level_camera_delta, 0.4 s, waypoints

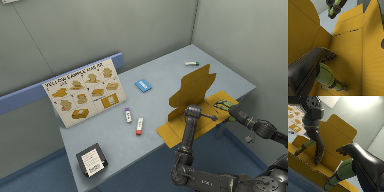R 394 815 564, -51 67 53, -44 -74 51, 96, tips 16 -13 122, 21 104 125, 4 106 125, -13 107 121, -28 104 102. L 267 890 585, 0 100 1, -38 1 -92, 88, tips 15 5 124, 21 -98 126, 4 -97 125, -13 -99 122, -28 -98 106. Base. Camera 1687, -4 75 66, 100 5 0

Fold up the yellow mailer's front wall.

R488506523474499476490t499506503i500501500m500500500r500500500l500500500 L499511496495500501497t501500500i500499500m501505502r500501500l500499500 B500500500
